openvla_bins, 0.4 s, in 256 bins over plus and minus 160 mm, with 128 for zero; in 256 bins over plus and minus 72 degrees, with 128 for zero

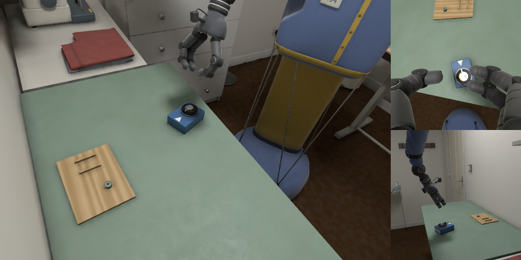R -3 -175 768, -36 88 30, -59 -47 66, 44, tips 0 -34 159, 15 32 160, -15 32 160. Camera 1433, 10 -69 -72

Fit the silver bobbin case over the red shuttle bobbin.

done
